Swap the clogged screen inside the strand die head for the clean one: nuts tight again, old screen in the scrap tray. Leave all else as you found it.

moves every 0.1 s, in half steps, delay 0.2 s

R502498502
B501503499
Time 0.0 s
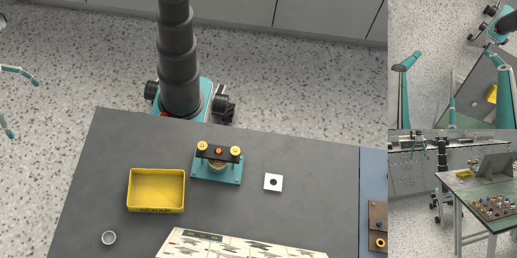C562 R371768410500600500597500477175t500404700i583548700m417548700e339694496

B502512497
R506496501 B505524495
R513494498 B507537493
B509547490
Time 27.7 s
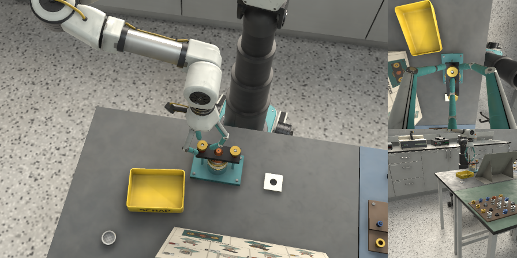C562 R502790391501600500581500558039t500474700i522513699m477513699e422696430

R502498502500666500500e496538522
R502498502500666500500
R502498500500666500500
R504500501500666500500
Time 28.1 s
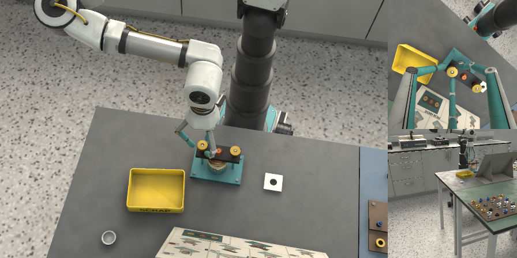C562 R502790391500600500596500473039t500474700i522513699m477513699e422703433

R502500500500666500500
R502498500500664500500e504542521
R504498501500664500500
R504498501500666500500
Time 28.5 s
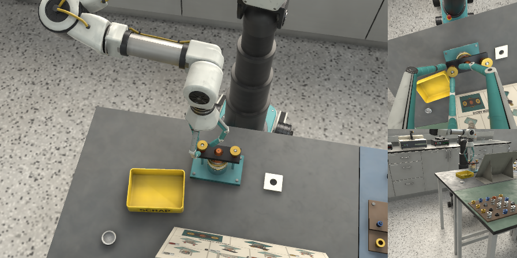C562 R502790391500600500539500408039t500474700i522513699m477513699e423710436

R504498503500666500500e508544524
R502498502500666500500t500502500i498499500m502499500
R502498502500666500500t500505499i494497499m506496499
R502500502500658500500t500502500i499499500m502499500e512544524
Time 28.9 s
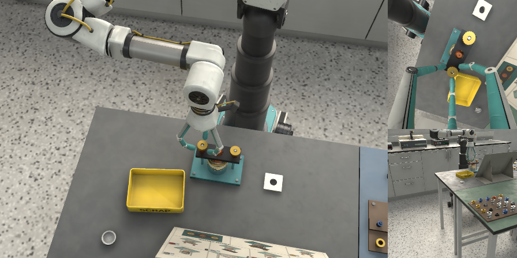C562 R502790391500600500452500412039t500474700i522513699m477513699e425717439

R502500502500618500500t500505500i497498500m504498500
R502498500500574502500i497498501m503498501
R502498500500538502500t500505500m504498500
R502498500500510502500t500501500i500501500m504497500
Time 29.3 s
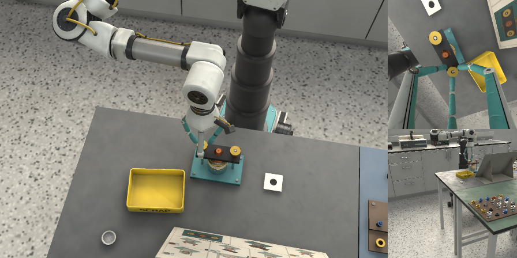C562 R502790391501600500404501471030t500479699i519511699m482511699e426723442

R502498500500460500500t500508497i490496496m509495496
R502498500500408500500t500515494i480490492m518489492
R502498500500366500500t500515495i481489493e482456485
R502496500500346500500i483489494m518491493
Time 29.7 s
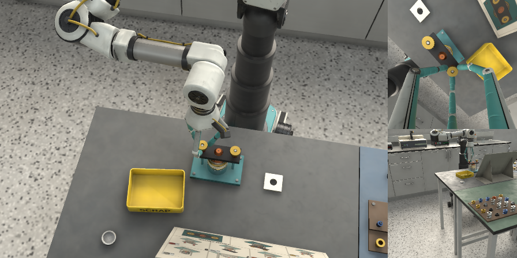C562 R502790391500600500404500471026t500481699i517510699m484509699e426723441

R502496500500340500500
R502496502500338500500i483488493m520491492
R502496502500338500500t500516495i480486492m523490491e485448483
R504496501500336500500t500514496i483487493m520491493
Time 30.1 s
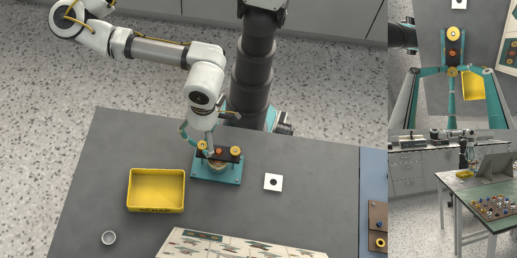C562 R502790391500600500455500411024t500482699i516510699m484508699e424716438

R504496501500336500500t500513496i484488493m518492493
R504496501500336500500t500514496i482488493m520491493
R504496503500336500500e491452484
R504496503500336500500t500516495i480487492m522489491
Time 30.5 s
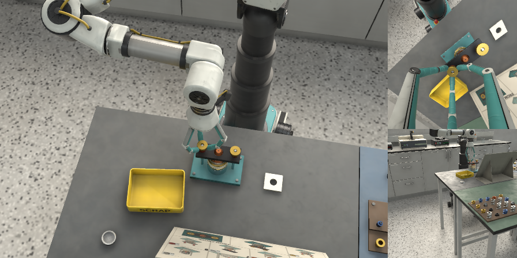C562 R502790391500600500541500409024t500482699i517509699m484509699e423708435

R504496503500336500500t500514496i483488493m520491493
R504496503502336500500t500516495i480486492m523490491
R504496503500336500500t500514496i483488493m520491493e496452485
R504496503500336500500t500516495i480487492m523490491
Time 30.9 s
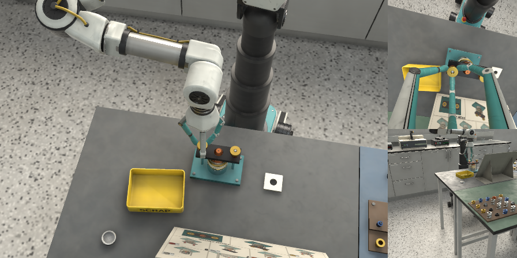C562 R502790391500600500596500474024t500482699i516510699m484509699e422701432

R504496503500336500500t500518494i478485491m525488490
R504496503500336502500t500519493i476484490m526488489
R502496502500336502500e503456484
R502496502500336500500
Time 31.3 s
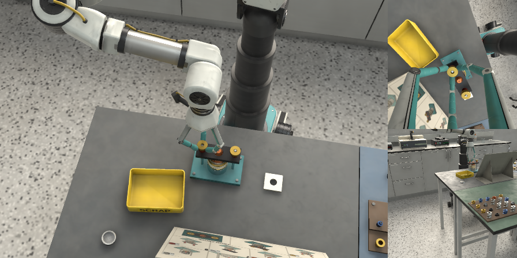C562 R502790391501600500581500558024t500482699i516509699m484509699e422694429

R502496502500336500500
R502496502500336500500e502454488
R502496502500336500500
R502496502500336500500
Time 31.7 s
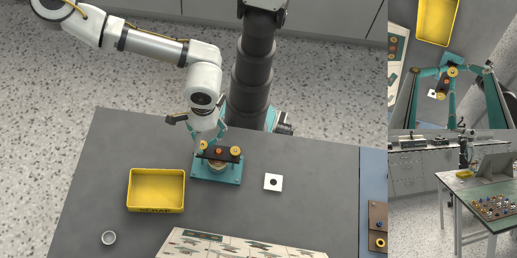C562 R502790391500600500506500600024t500482698i517509699m484509699e423688426

R502496502500336500500e509452485
R502496502500344500500
R502496502500386500500
R502496502500434500500
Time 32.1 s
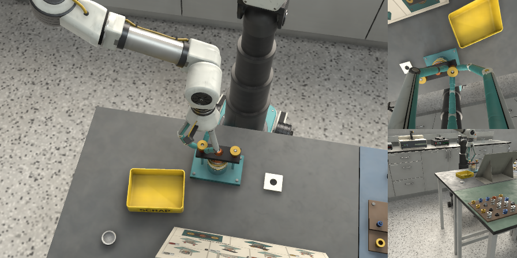C562 R502790391500600500427500568024t500482698i517509699m484509699e425680423

Rt500512497i483489494m518492494
hold
Ri483489493
Rt500513496
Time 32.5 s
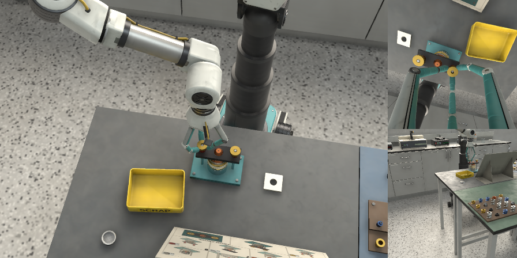C562 R502790391500600500406500535024t500482699i517509699m485509699e426678423

Rt500510497i487492495m514494495
Rt500503499i495497499m505498499
R502498500500506500500t500499500i501500500m499500500
R502498500500526500500t500499500i501501500m499501500
R502498500500554500500t500498500i501501500m499501500
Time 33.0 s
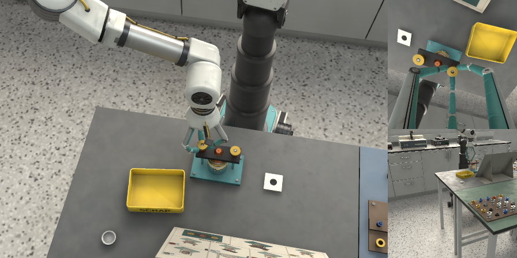C562 R502789391500600500406500535027t500480699i518509699m484509699e426678423

R502498500500592500500t500498500i502501500m498501500
R502500502500626500500t500495500i504502500m495503500
R502500502500650502500i503503500m495503500e487538518
R502500502500660502500i502502500m496502500
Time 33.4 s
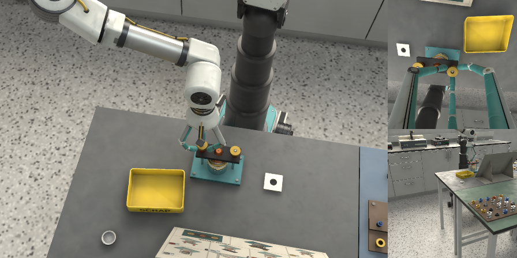C562 R502789391500600500428500569033t500477699i521511699m481511699e425682424

R504500501500664502500
R504500501500664500500
R504500501500666500500
R502500500500666500500t500499500i500501500e492542521
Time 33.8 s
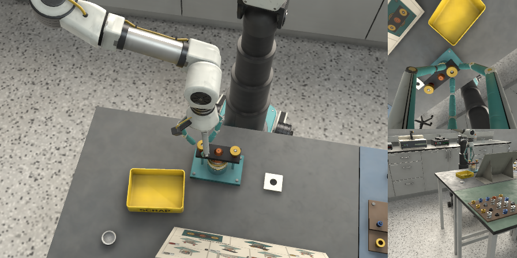C562 R502790391500600500507500600039t500474699i523513699m477513700e423689427

R502500502500666502500
R502500500500666502500
R502500502500666502500
R502498500500666500500t500502500i498499500m502499500e496542522
